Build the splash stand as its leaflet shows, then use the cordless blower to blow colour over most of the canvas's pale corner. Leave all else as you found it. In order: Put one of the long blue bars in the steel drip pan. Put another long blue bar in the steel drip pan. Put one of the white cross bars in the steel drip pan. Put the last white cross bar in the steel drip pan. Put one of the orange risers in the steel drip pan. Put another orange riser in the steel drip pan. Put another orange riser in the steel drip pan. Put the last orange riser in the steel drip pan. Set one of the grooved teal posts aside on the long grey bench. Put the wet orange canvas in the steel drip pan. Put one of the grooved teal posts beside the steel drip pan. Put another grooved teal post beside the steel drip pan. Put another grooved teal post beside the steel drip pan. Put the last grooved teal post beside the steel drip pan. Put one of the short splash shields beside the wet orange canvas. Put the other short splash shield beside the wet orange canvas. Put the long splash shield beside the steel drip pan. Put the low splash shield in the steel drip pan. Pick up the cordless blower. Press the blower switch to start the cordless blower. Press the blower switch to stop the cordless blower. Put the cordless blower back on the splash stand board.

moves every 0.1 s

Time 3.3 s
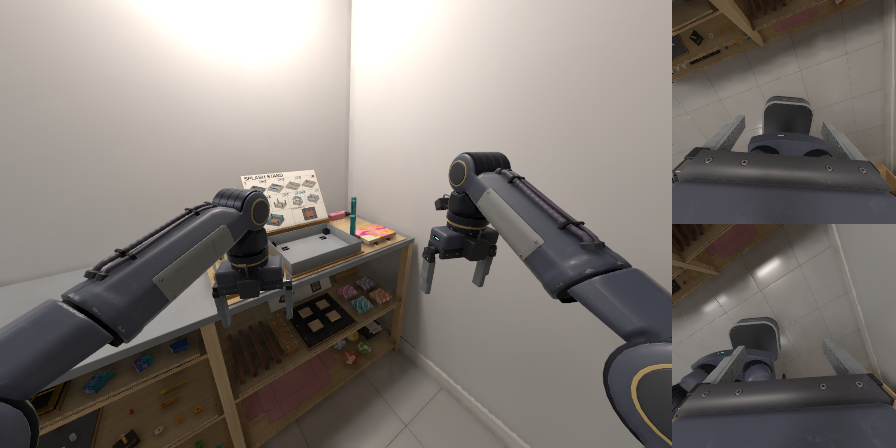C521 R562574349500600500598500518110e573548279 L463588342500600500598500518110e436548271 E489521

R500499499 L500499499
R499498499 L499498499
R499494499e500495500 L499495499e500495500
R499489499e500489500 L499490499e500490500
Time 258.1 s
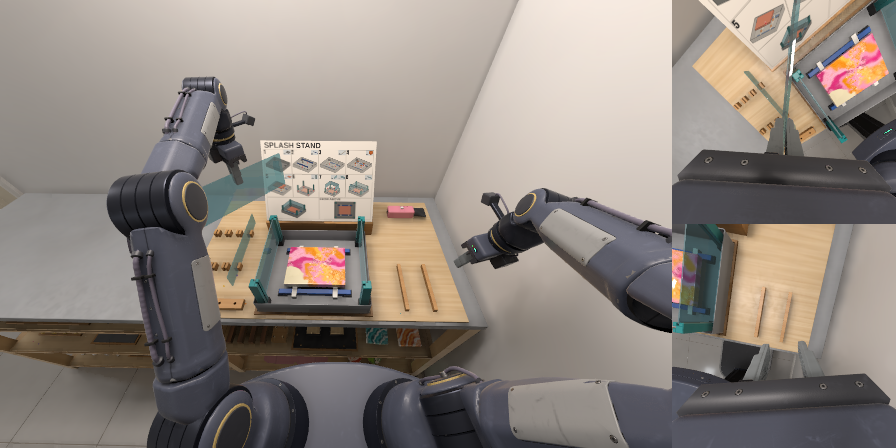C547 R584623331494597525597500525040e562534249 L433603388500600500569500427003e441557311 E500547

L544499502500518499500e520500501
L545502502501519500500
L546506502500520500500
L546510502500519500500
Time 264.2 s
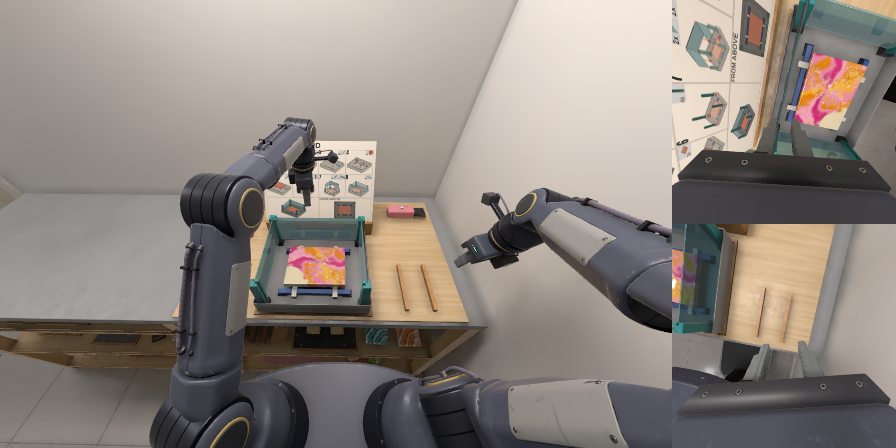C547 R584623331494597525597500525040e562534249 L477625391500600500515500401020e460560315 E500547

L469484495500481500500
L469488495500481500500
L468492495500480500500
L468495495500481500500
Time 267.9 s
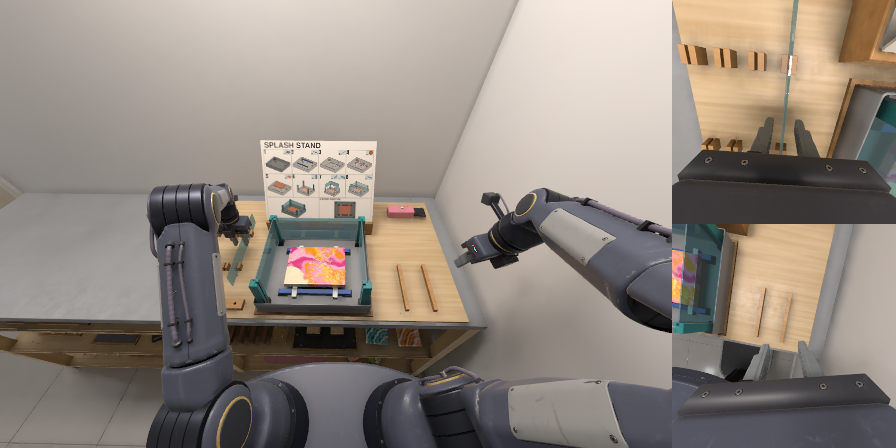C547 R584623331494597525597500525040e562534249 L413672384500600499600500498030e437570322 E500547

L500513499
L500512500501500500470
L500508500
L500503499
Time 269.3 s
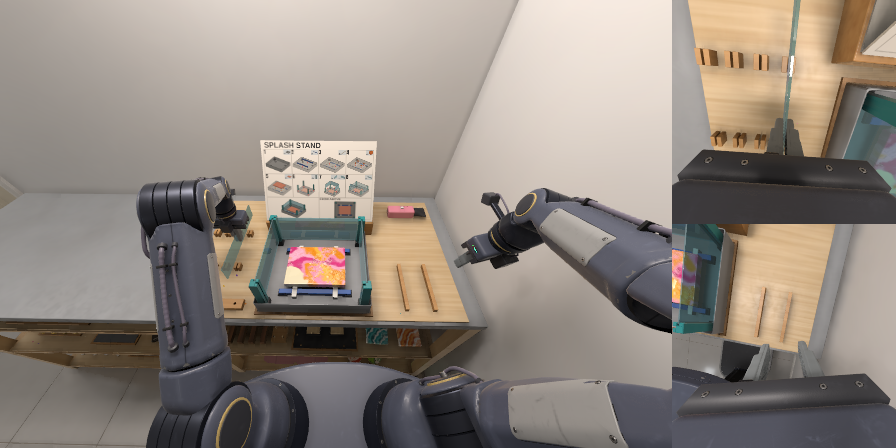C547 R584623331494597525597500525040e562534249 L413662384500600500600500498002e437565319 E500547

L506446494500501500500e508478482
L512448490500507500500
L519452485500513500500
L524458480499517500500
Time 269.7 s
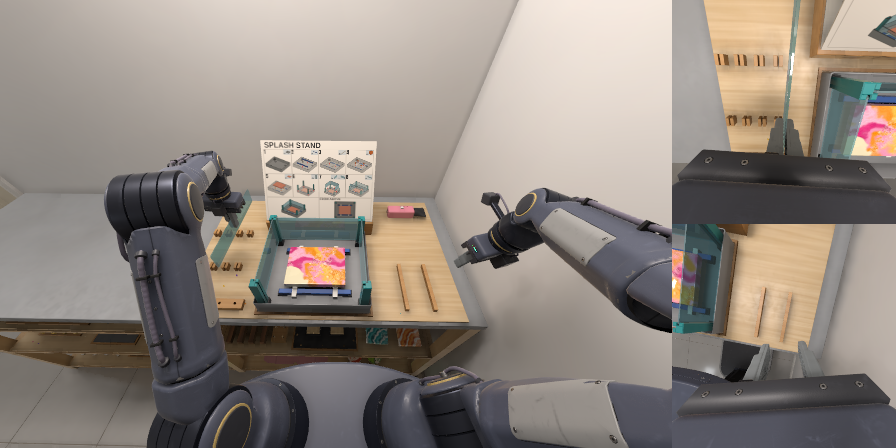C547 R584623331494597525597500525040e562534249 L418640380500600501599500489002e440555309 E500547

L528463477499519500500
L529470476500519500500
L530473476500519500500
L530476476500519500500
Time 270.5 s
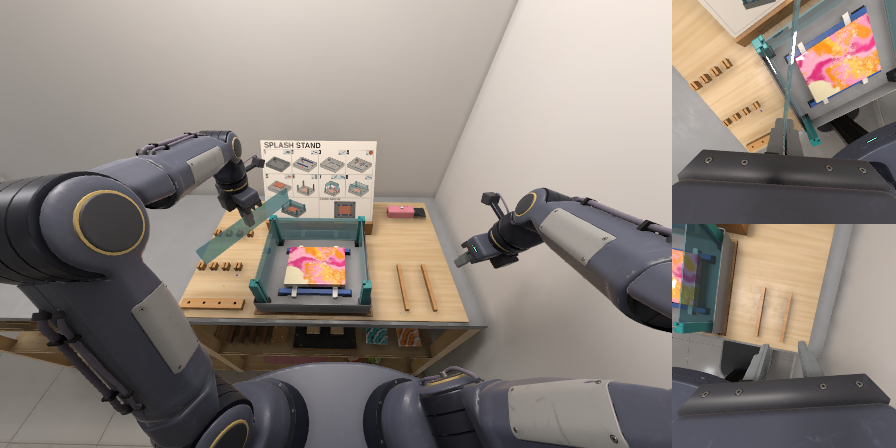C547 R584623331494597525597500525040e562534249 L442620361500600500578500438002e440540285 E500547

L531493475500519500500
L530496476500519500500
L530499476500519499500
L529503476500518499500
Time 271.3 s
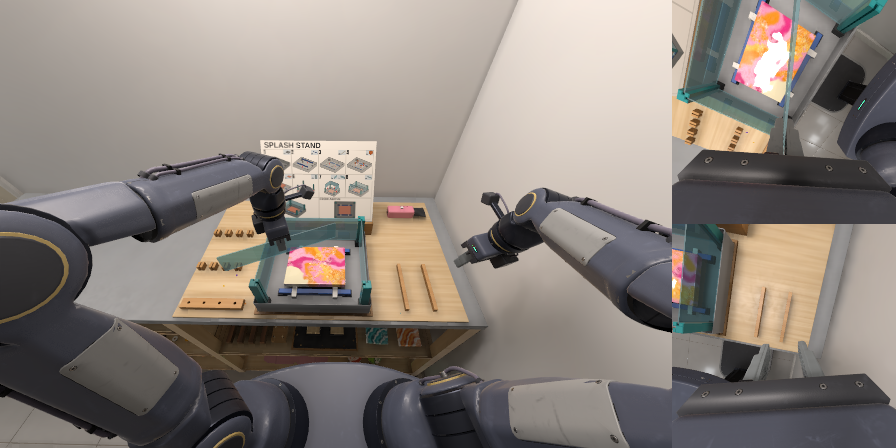C547 R584623331494597525597500525040e562534249 L468623341500600500534500406002e438537273 E500547

L529519476500519500500
L527520477500519499500
L526519479500517499500
L521517482500514500500
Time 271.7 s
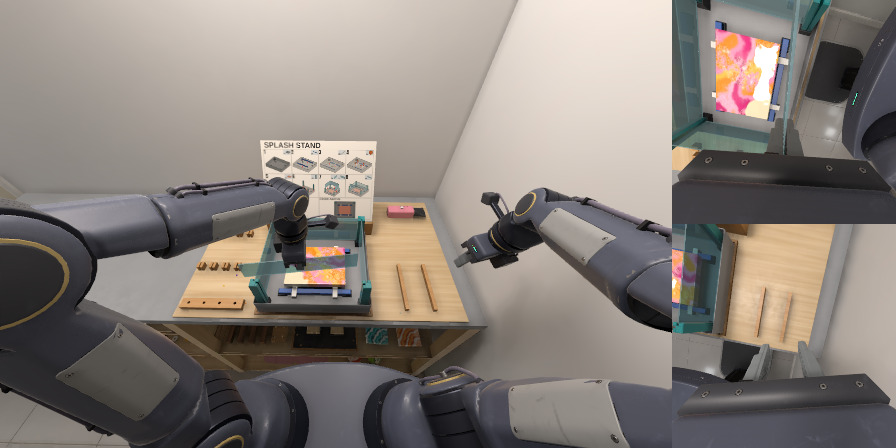C547 R584623331494597525597500525040e562534249 L478630333500600500510500401002e440537274 E500547

L516513486500510500500e510499503
L508506492500505500500e507499501
Le503500500
hold
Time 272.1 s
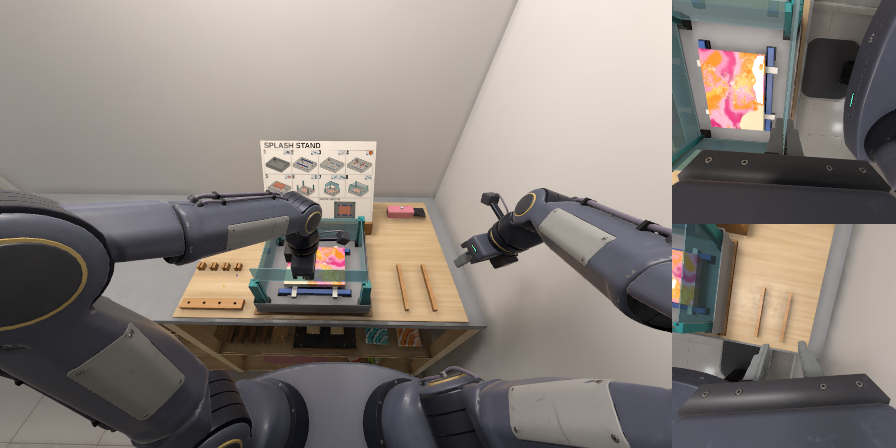C547 R584623331494597525597500525040e562534249 L484635328500600500498500400002e443536275 E500547

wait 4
L499500499
hold
hold
L499499499
hold
hold
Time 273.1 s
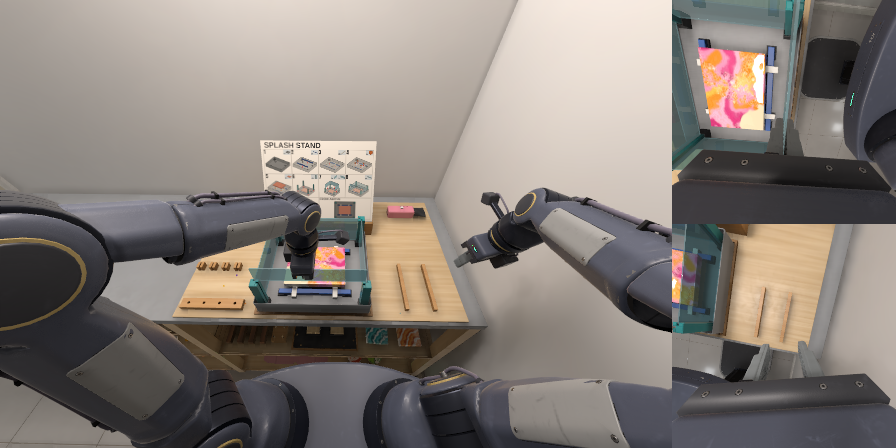C547 R584623331494597525597500525040e562534249 L484635328500600500498500400002e443536274 E500547

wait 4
L500505498500501500500
L500511498
L500513498
L500510499500500499500
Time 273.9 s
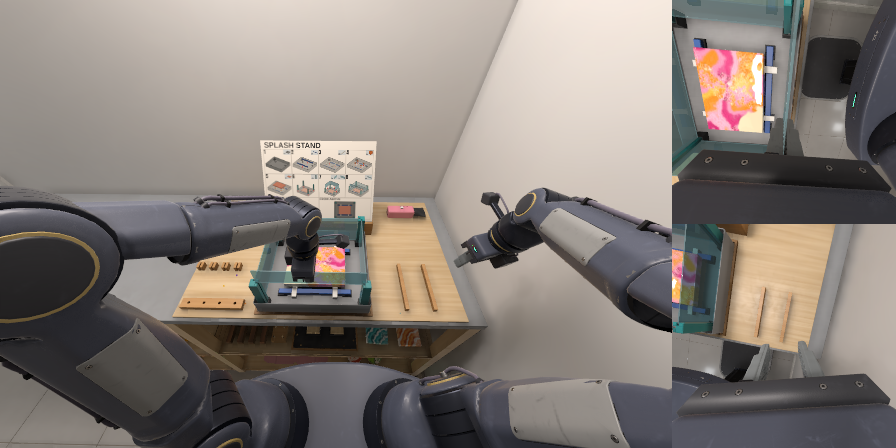C547 R584623331494597525597500525040e562534249 L484638328500600500497500400002e444537276 E500547

hold
L499501499
hold
hold
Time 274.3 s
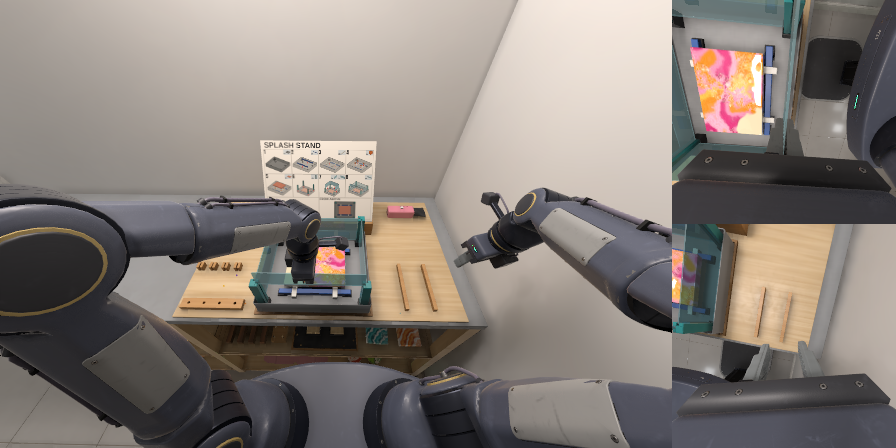C547 R584623331494597525597500525040e562534249 L484640328501600500497500400002e444537277 E500547

L500510499
L500521499
L500530498
L499534498
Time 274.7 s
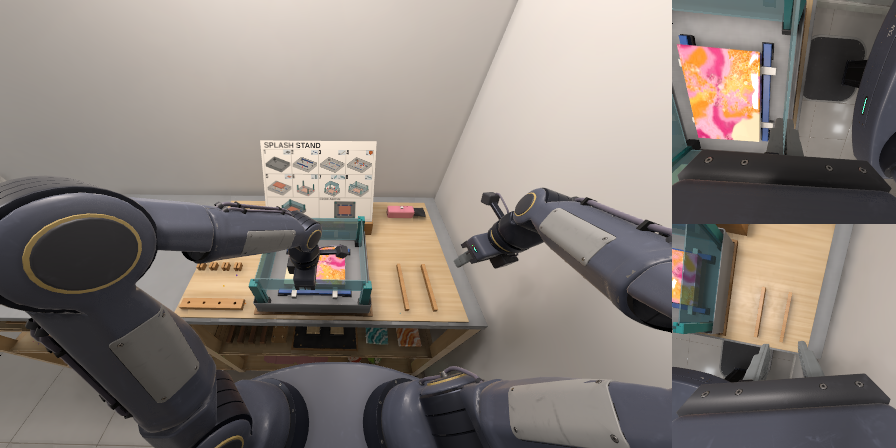C547 R584623331494597525597500525040e562534249 L484650328501600500497500400002e447538281 E500547

L499536499
L499535499
L500530499
L500526498
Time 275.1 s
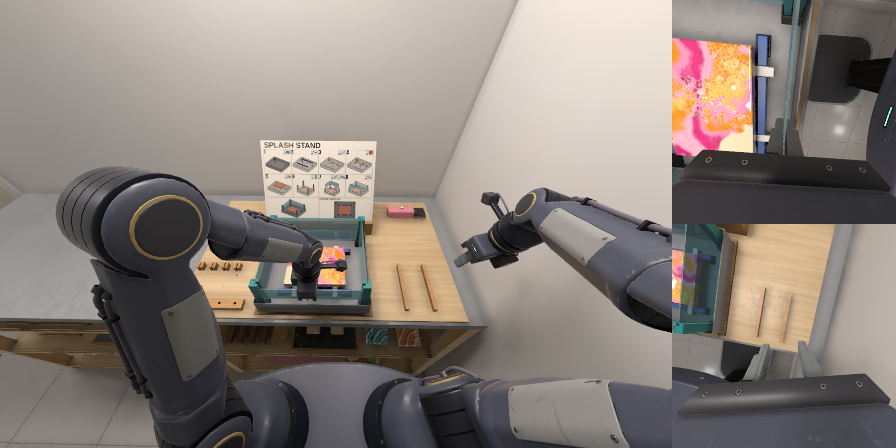C547 R584623331494597525597500525040e562534249 L484664328501600500498500400002e454542290 E500547

L500519499
L499514499
L499507499
hold
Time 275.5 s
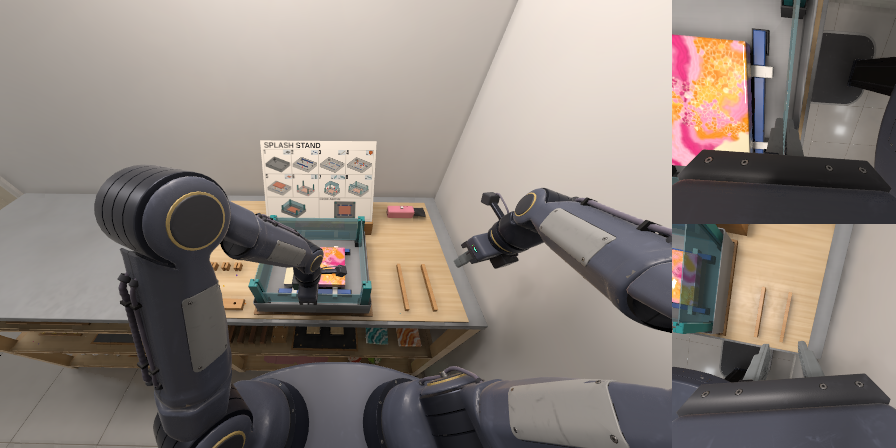C547 R584623331494597525597500525040e562534249 L484669328500600500498500400002e457544295 E500547

hold
hold
R499500499500504501523 L500501498500500500512
R498500499499509502500 L500498498
R497501499498513503500 L500488499
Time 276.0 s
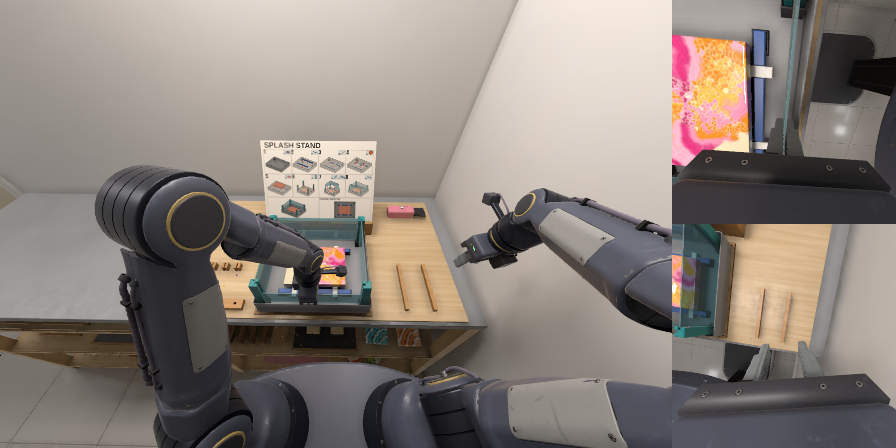C547 R584623331494597525598501520040e561534250 L484669328500600500498500400002e458544295 E500547

R496502499497516503500 L499474499e489490482
R496503499497518504500 L495459499500499499500e480486471
R496503501497519504500 L491451500500497499500
R496504504498519504500 L484453500500491498500
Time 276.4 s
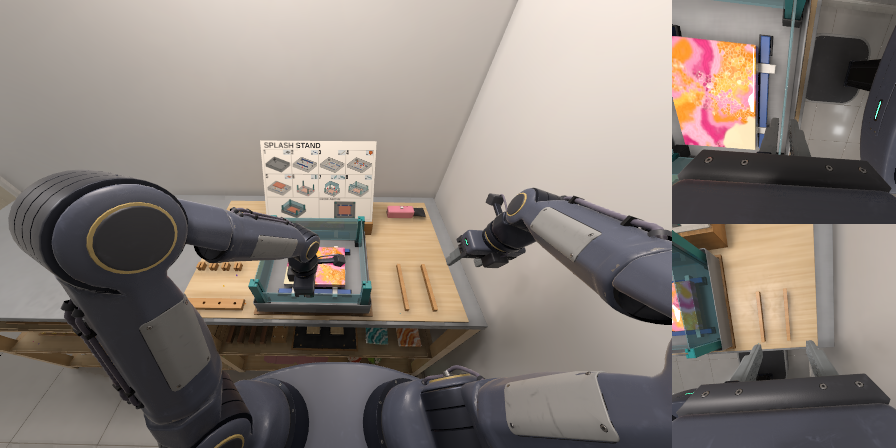C547 R583624331494597522600506498063e561534252 L483657328501600500499500400014e450539284 E500547

R495505508498519504500 L477459500500485497500
R495507511499519505500e510501512 L471465500500481497500
R495508514499519505500e513502514 L469470501500481497500
R496508517499518505500e507502518 L470475501501482497500
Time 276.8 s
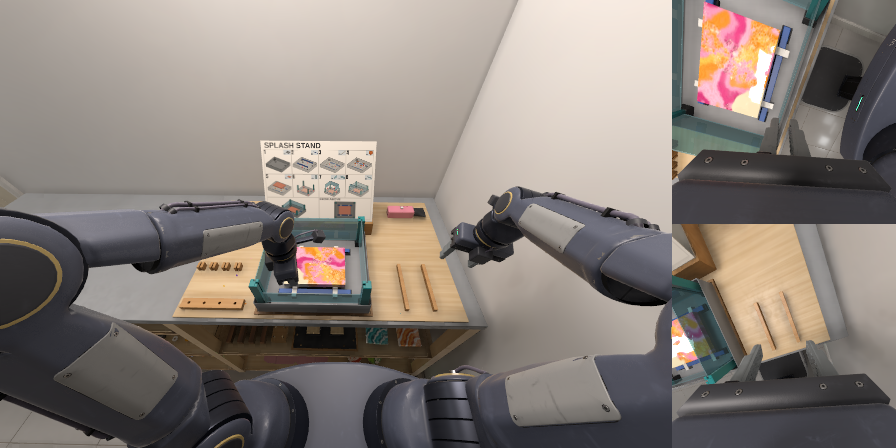C547 R581628336494598521594513467063e565535257 L472639329506600501523500403014e437537271 E500547

R497507520500517504500e492501525 L471479501501482497500
R496509522500517504500e479501533 L471481500501483497500
R495511527500518505500e476503539 L468481501502482497500
R496513530501518505500e478507541 L468483501502481497500
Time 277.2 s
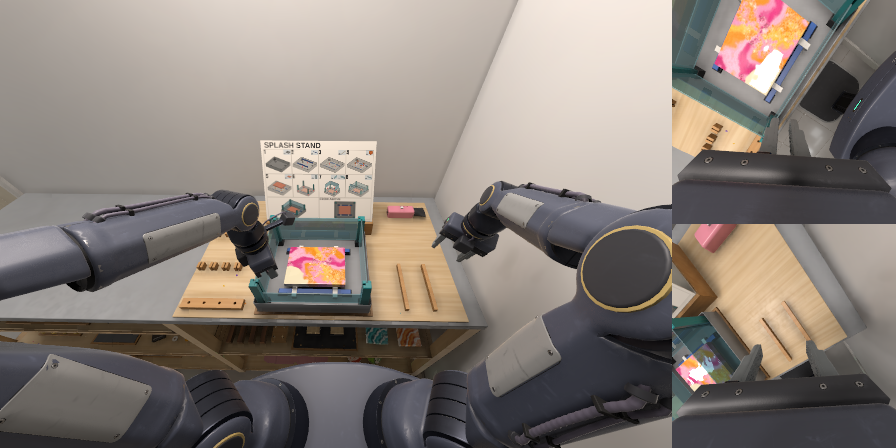C547 R579632346493597522581518444063e559535270 L459630329510599505548500412014e427537261 E500547

R497514534501518505500 L469484501502481497500
R497516538501519505500 L468486501502481498500
R497516542502519505500 L468488501502481498500
R497517545503519505500 L468490501502481498500
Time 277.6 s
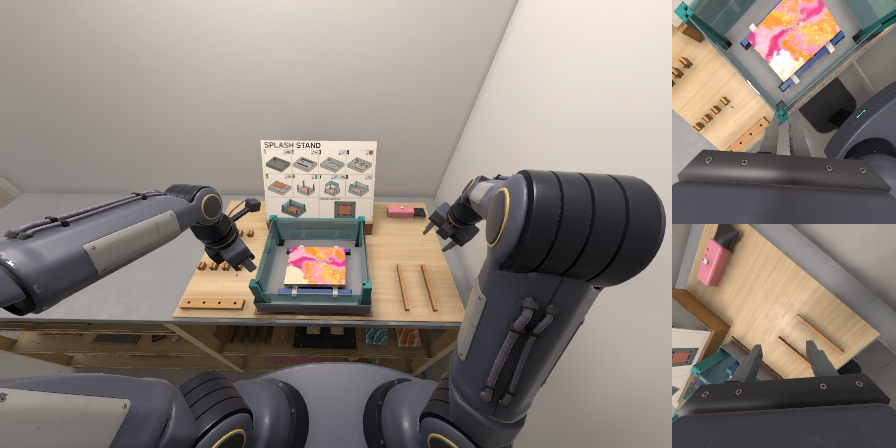C547 R578638362493597525562524425063e551541288 L446625330512599511570500429014e421539252 E500547

R498518549503519505500 L467492501503481498500
R498518550503518504500 L466495502503481498500
R498518552503518504500 L466497502503481498500
R498519554503517504500e488535541 L467499501504481499500
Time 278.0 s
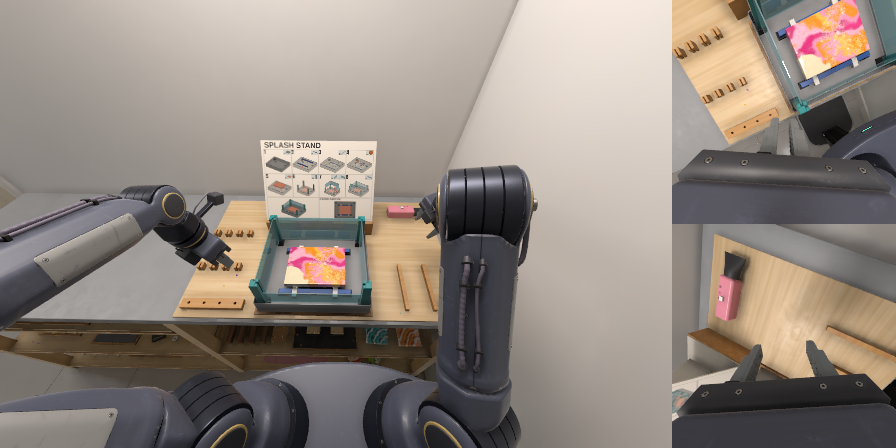C547 R577647383494595530538530412063e547552307 L432622331511598518587500451014e418541246 E500547

R498518553504516503500 L471500500504482499500
R498518553504515502500 L477500500503485499500
R499517553504514502500 L482500500502489499500
R499517553504513502500 L489500500501493500500
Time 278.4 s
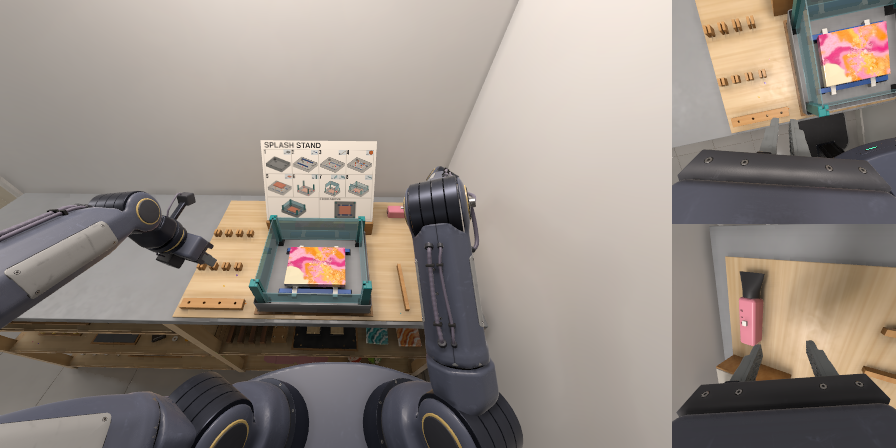C547 R576655406497594534516534407063e544569322 L421623332508597525596500471014e417542242 E500547

R500516551504513502500 L496499500
R500513543504511501500
R500509533503509501500
R499503520502505500500
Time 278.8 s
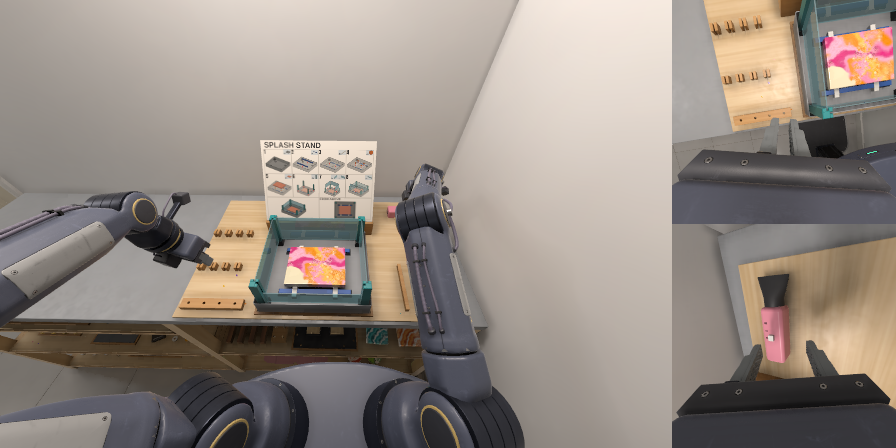C547 R576662422500593538501538407063e547586332 L420623332507597525596500474014e417542242 E500547

hold
R500498501
R500498499501500500500
hold
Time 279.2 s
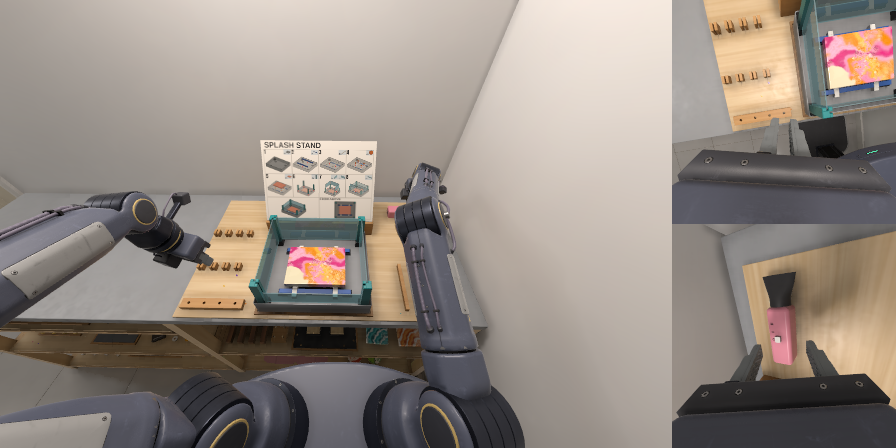C547 R576662426501592539498539408063e547589333 L420623332507597525596500473014e417542242 E500547

hold
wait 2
R501499499 L502499498
hold
hold
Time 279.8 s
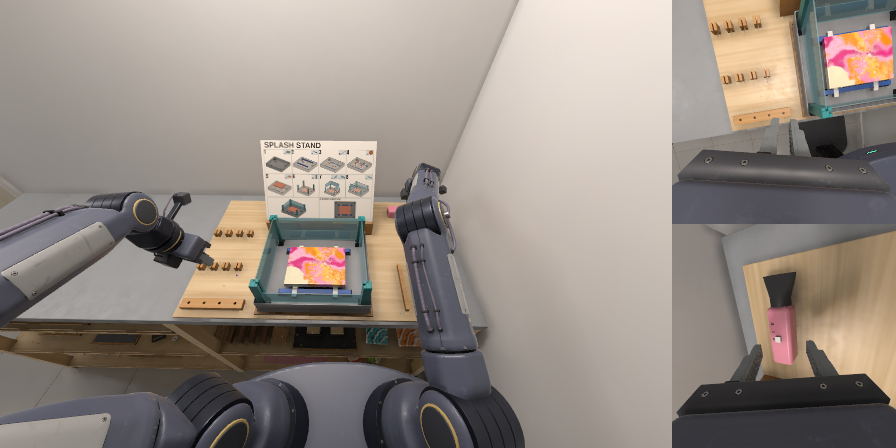C547 R576662426501592539498539408063e547588333 L420623332507597525596500474014e417542242 E500547

L500500499
R500499499
hold
hold
L501499499
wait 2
R500508502
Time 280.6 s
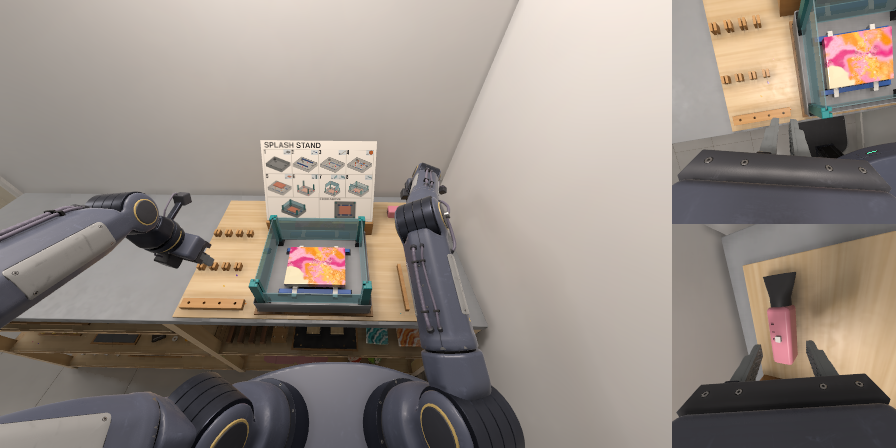C547 R576662427501592539498539408063e547588333 L420623332507597525596500473014e417542242 E500547

R500517506
R500525509
R500525509
R500521508
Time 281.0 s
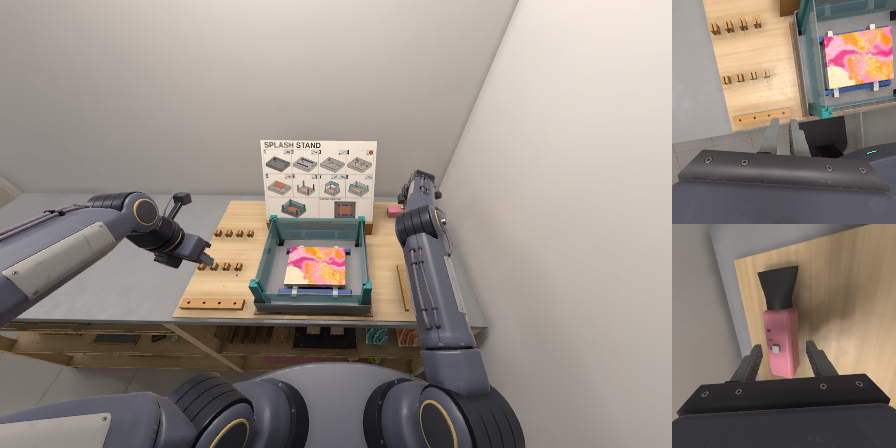C547 R575673430501592539498539408063e549597335 L420623332507597525596500473014e417542242 E500547

R500516506
R501513505
R501511504
R500507502
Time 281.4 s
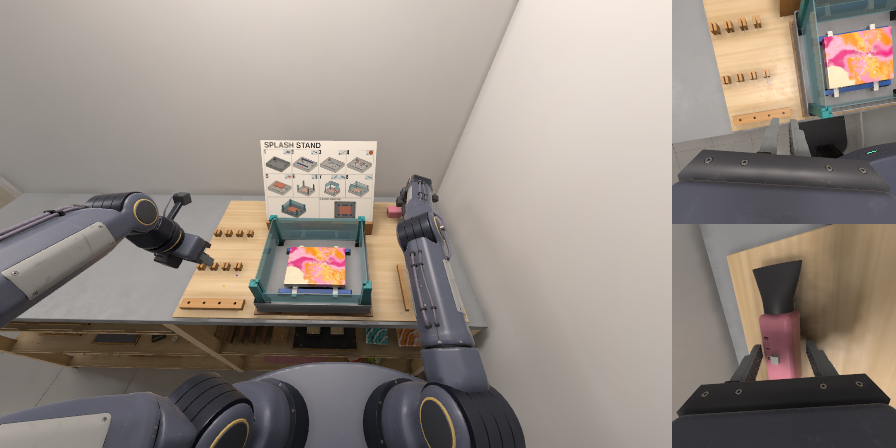C547 R576678433501592539498539408063e552604337 L420623332507597525596500473014e417542242 E500547

R500502500
hold
hold
R500500491498499500500
R500501483495499500500
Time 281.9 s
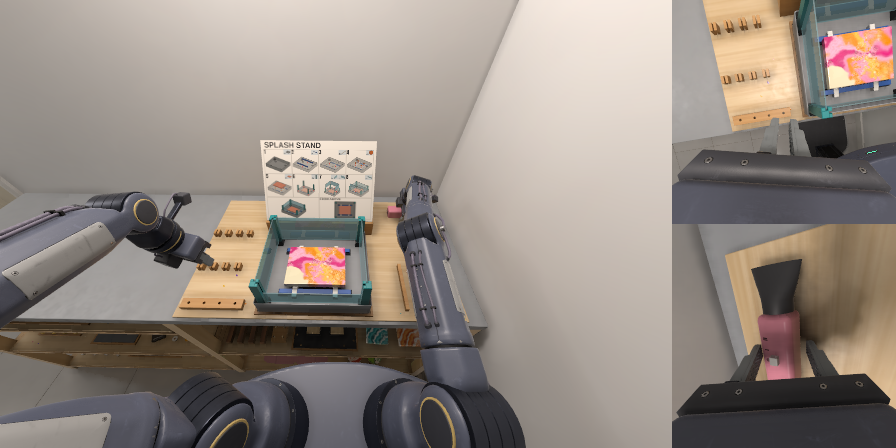C547 R576679432501592538499538408063e552604337 L420623332507597525596500473014e417542242 E500547

R499502474491500500500e491493500
R500503469487500500500
R500505466485500500500
R501504466486501500500
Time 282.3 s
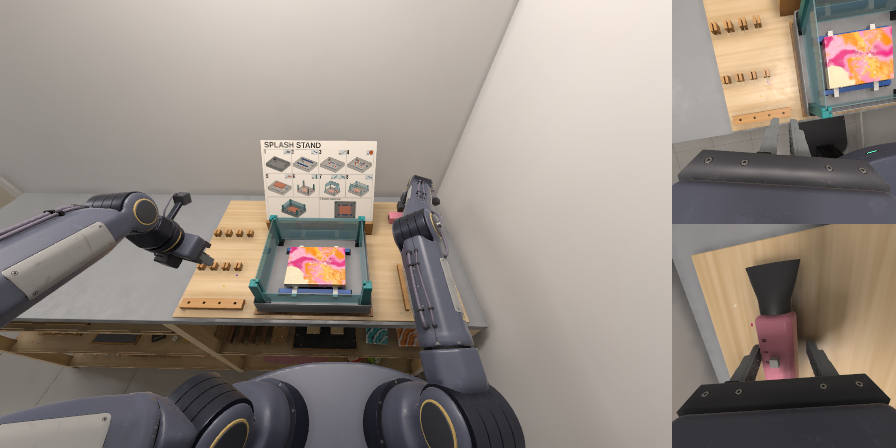C547 R575680421501597523499523403063e549601336 L420623332507597525596500473014e417542242 E500547

R500505466486500500500
R500503468487500500500
R500503472488500500500
R500502479491500500500
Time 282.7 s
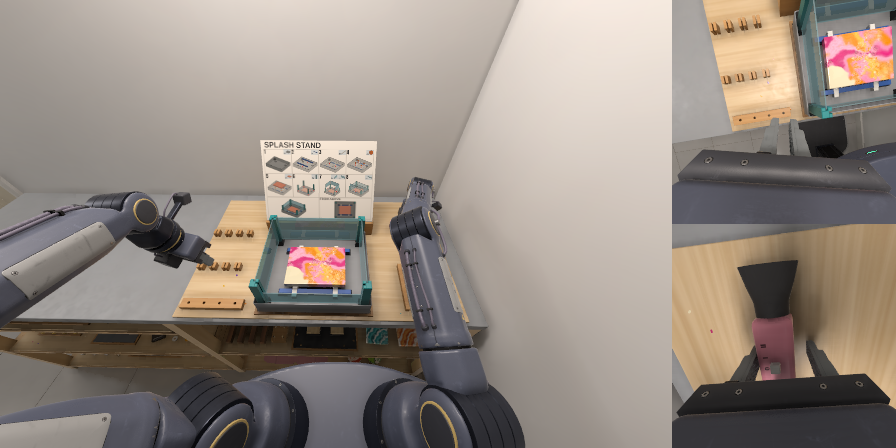C547 R575681408501600505498505400063e547599336 L420623332507597525596500473014e417542242 E500547

R498500492495500501500
R496498502
R491497505500500500500
R484498502
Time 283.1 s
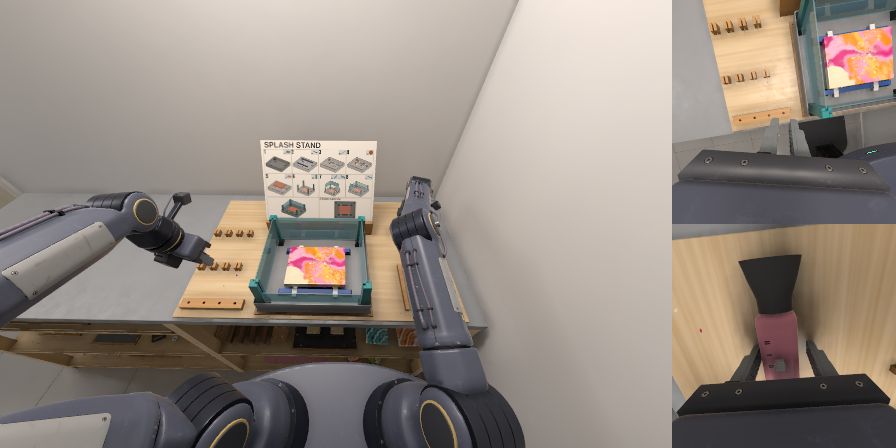C547 R573681407500600500498500400063e547601336 L420623332507597525596500473014e417542242 E500547

R480499500
R483499499500500500460
R488499500500500500460
R495499499500500500460
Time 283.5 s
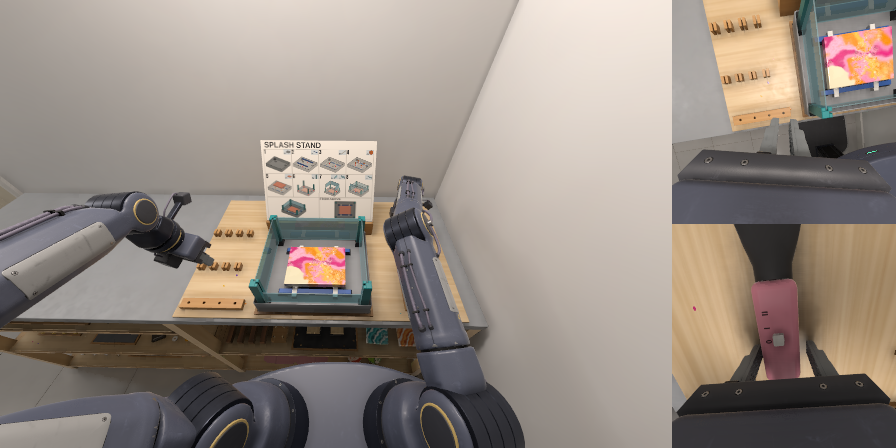C547 R566681408500600500499500400063e544600336 L420623332507597525596500473014e417542242 E500547

hold
R500499499500500500460
R501499499500500500490
R501499499500500500490
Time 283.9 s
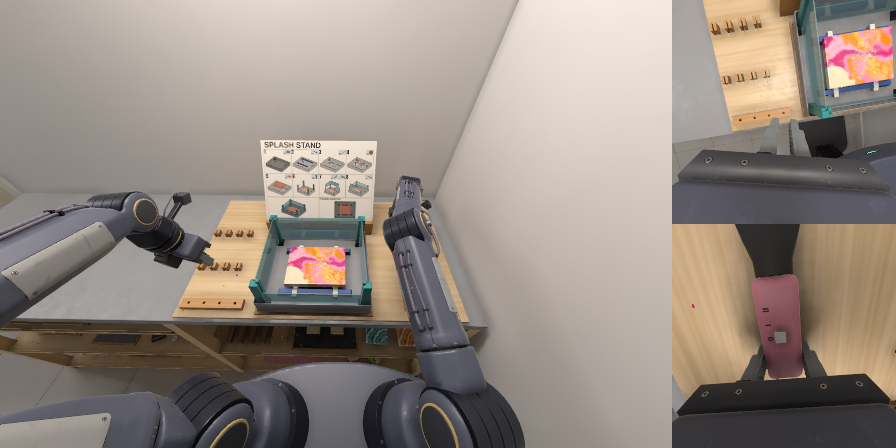C547 R566681408501600500499500400044e543600336 L420623332507597525596500473014e417542242 E500547

R501499499500500500490
hold
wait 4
R500486499 L502500501502503499512
R500471499 L504501503505506497500
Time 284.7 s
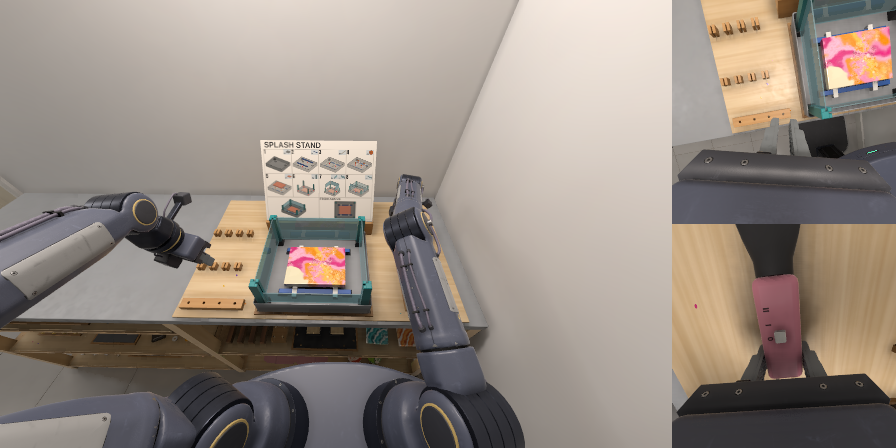C547 R566678408500600500499500400044e543599335 L421623332509596526596499471014e417542242 E500547

R499456497501500500500e495478494 L506502504507509495500
R497450492 L507503505508511495500
R494452488500495501500 L509503506510513494500
R493462485499490501500 L511502507510513493500
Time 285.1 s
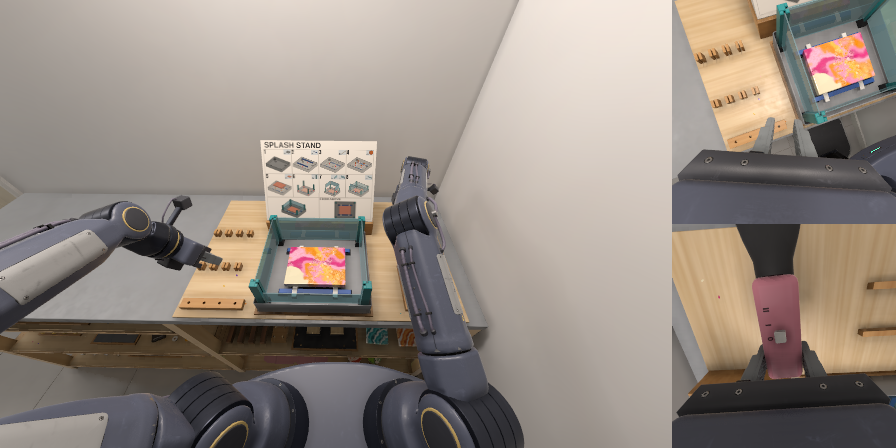C547 R564659405499600500503500400044e541588332 L424624335522591536589496455026e416542241 E500547

R492472482499485501500 L515502509510513492500
R491479482499482502500 L519501511510512492500
R491483481499481502500 L523499512511512492500
R491484479499481502500 L526497512511511491500
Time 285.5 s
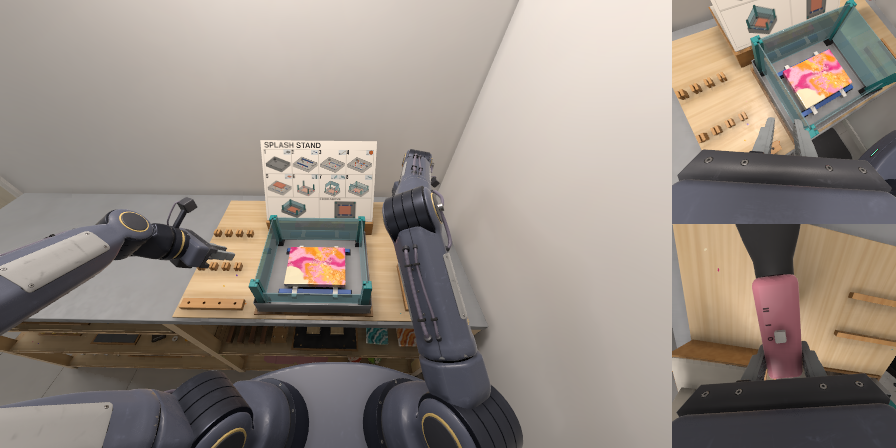C547 R560651397497600498528499404044e538577326 L432625340539582543579494440026e416542244 E500547

R489485477499480502500e491480486 L531495513512510490500e503497515
R489487477498481502500 L536494514512509490500
R489488477498481502500 L541491516512509490500
R489487478499481503500 L545489518512508490500
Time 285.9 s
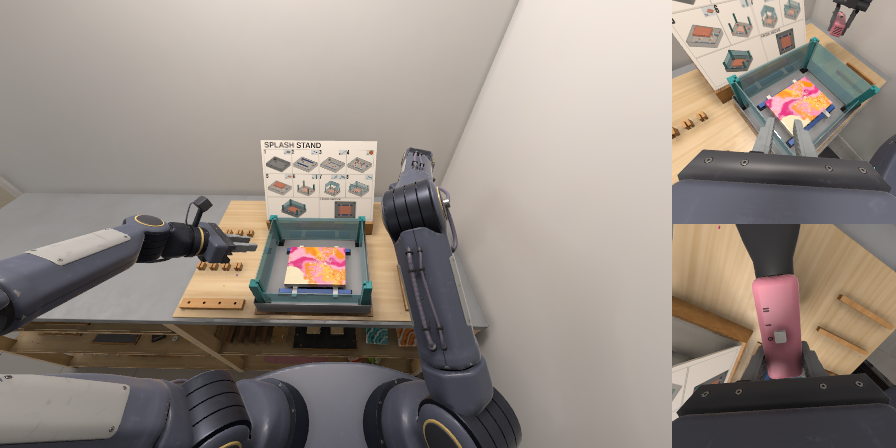C547 R555646388494600495554499416044e535568320 L447622347556567549570494429026e420540252 E500547

R489488479499481503500 L548487519512506490500
R489488479499480502500 L550486519512505490500
R489488479498480501500 L550485519512503490500e527495526
R489488480498481501500 L550484518511502490500
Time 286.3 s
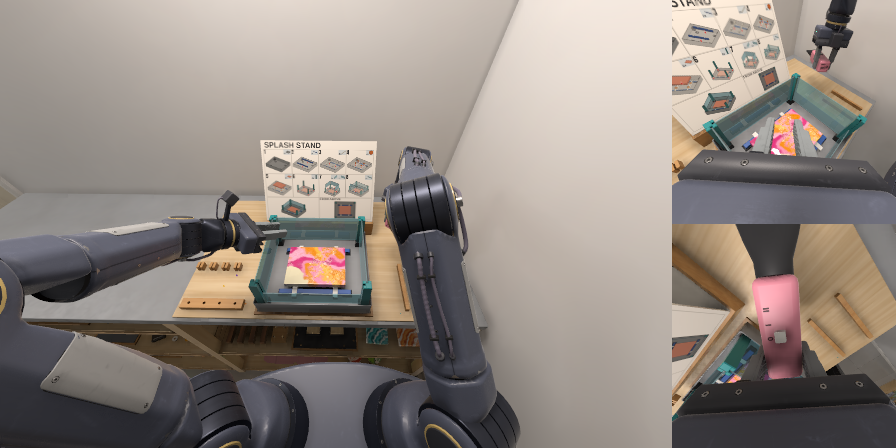C547 R551642381493599492573500432044e534561313 L465618354566552554565496424026e432536263 E500547

R490489482498481501500 L547484517510502491500
R489489482498480501500 L545485516510502492500
R489489483497481501500 L536488512508501493500
R489489484497481501500e495494491 L527491508506500495500
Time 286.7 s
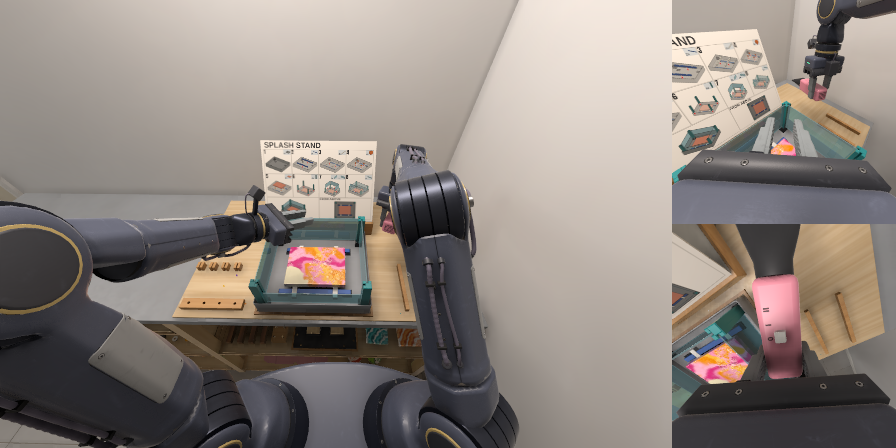C547 R546638373494599485591499458044e534556308 L484612362573536558563500422026e440536271 E500547

R490490484498481501500 L513494503
R489490485498481501500 L505497500
R489490486498481501500
R489491487498481501500
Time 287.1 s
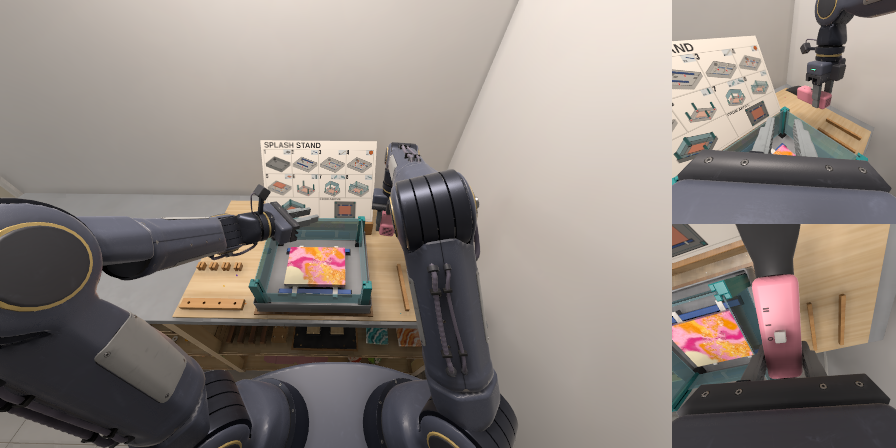C547 R541634367497598481599500485044e533553304 L487611363573534559563500422026e441536272 E500547

R490491488498481500500
R490492489498481500500
R491492490498481499500
R490492490498481499500
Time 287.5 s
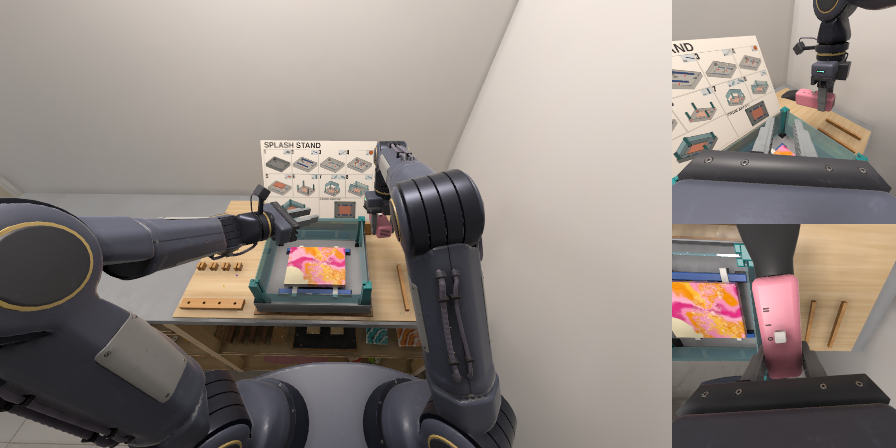C547 R537631363504597478599499513044e532551301 L487611363573534559563500422026e441536272 E500547

R490491491498481499500
R491492492497481499500
R491492494497481499500e493500497
R490493495498481499500e493500497
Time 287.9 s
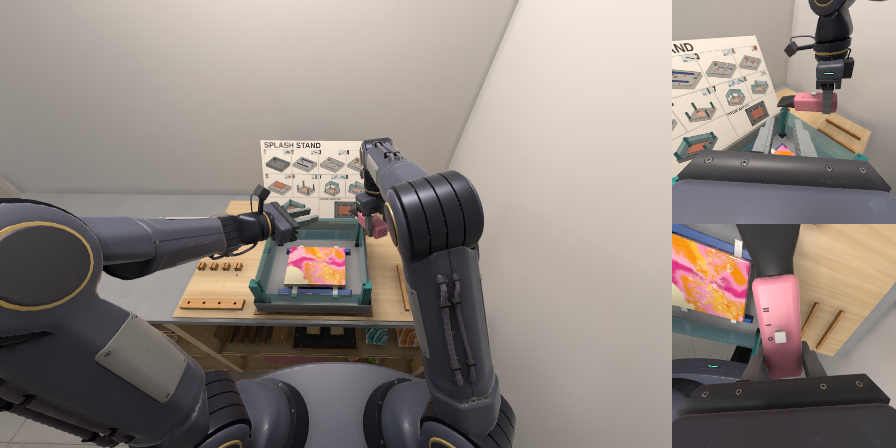C547 R533629360512596476591499540044e530550299 L487611363573534559563500422026e441536272 E500547

R490493495498481500500e494500496
R491494495498481500500e496500497
R491494496498480499500
R491494498498481498500
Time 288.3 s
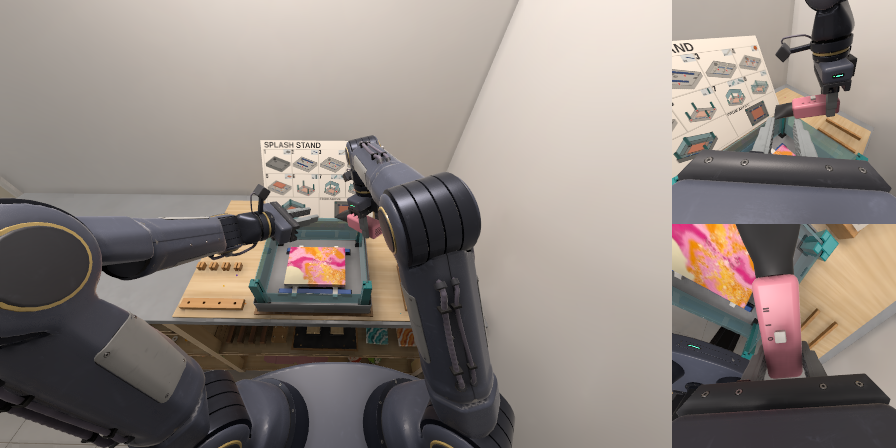C547 R529626359520595477576500565044e528550297 L487611363573534559563500422026e441536272 E500547

R490494499499481498500
R491494499499481498500
R491494500499481498500
R491495501499481498500
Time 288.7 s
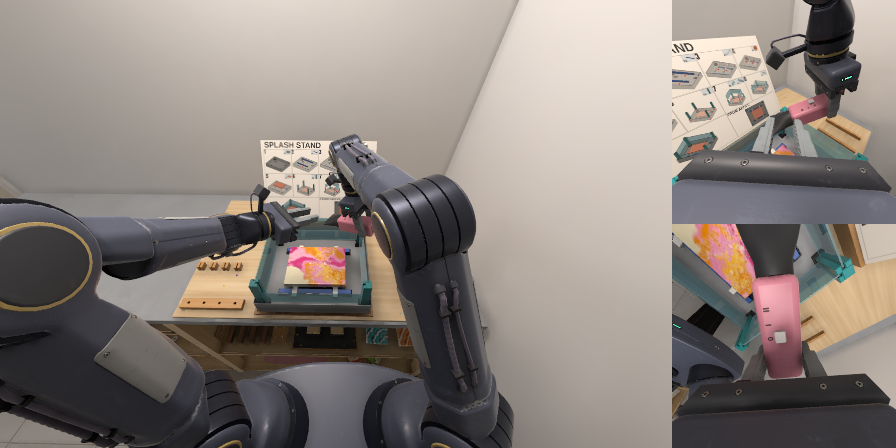C547 R525624359529594482556499583044e526550296 L487611363573534559563500422026e441536272 E500547

R491496502499481498500
R490496504499480498500
R489495505499481498500
R488495507499481498500
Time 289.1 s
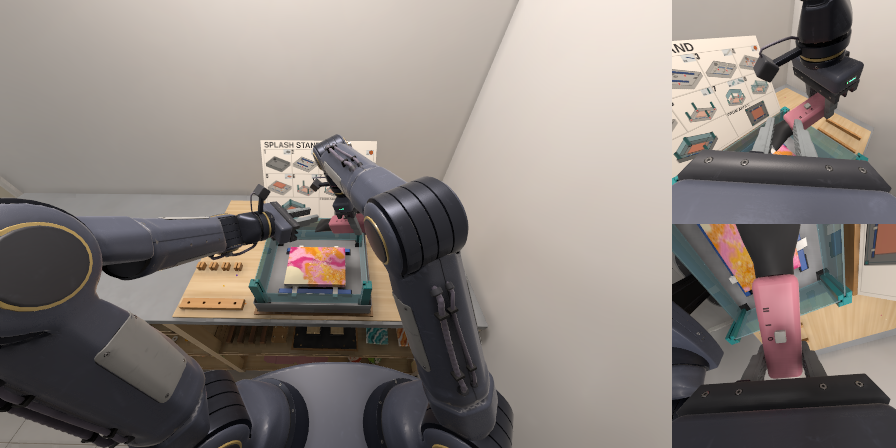C547 R520623361536593489530500595044e524550295 L487611363573534559563500422026e441536272 E500547

R488496508499481498500
R487497510500480498500
R489497509500480498500e491503499
R491497508501481498500
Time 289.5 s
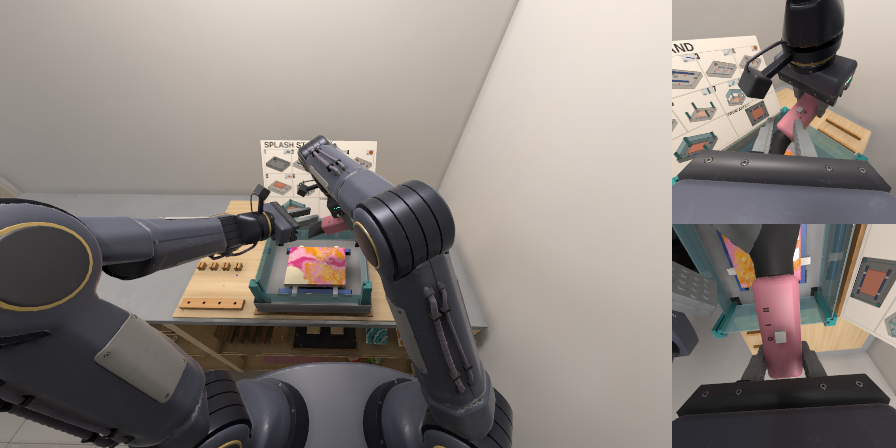C547 R515622366541591499502500600044e521552295 L487611363573534559563500422026e441536272 E500547

R492497508501481498500
R492498508501481498500
R492498510501481498500
R492497510501481498500
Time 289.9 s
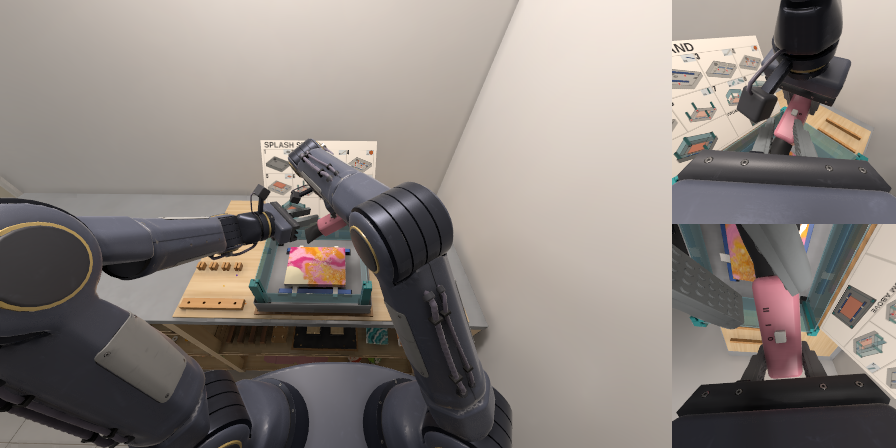C547 R512622370543590512474499597044e520551294 L487611363573534559563500422026e441536272 E500547

R491497510501481498500
R490498510501481498500
R490498510501481498500
R490498510501482498500
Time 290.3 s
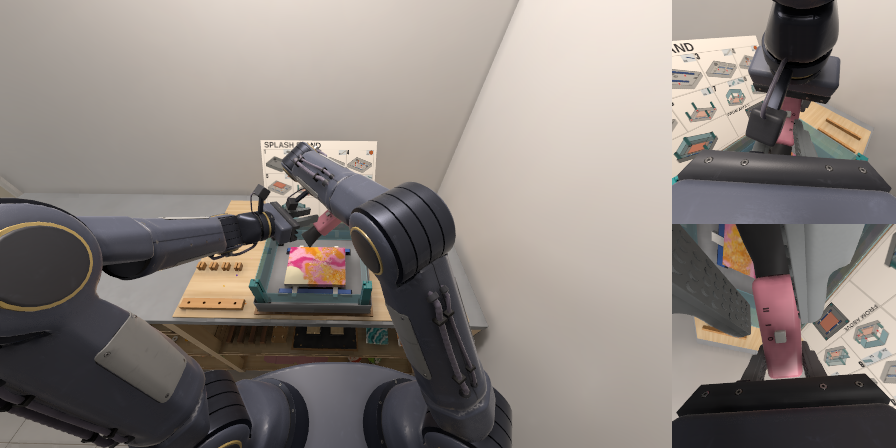C547 R508621374541588524451500587044e520551293 L487611363573534559563500422026e441536272 E500547

R492498508501485499500
R494498506501489499500
hold
R500498500500498500500
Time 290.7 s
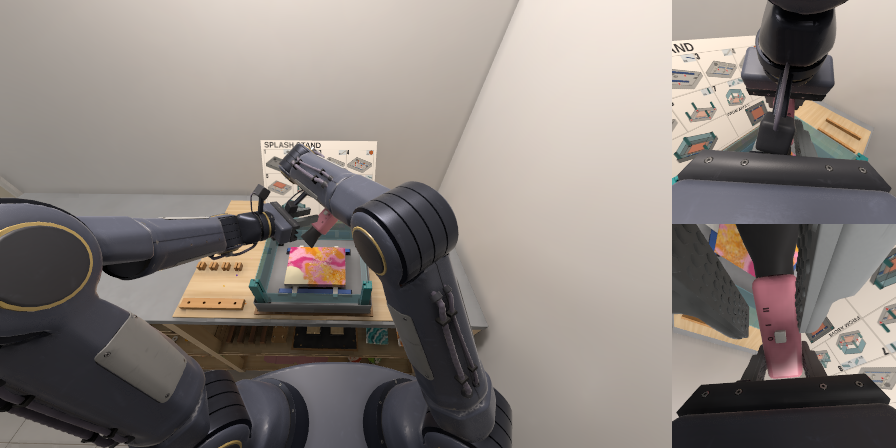C547 R505621378539587531438500578044e520550293 L487611363573534559563500422026e441536272 E500547

hold
R501499499
hold
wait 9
L509504506501499498500
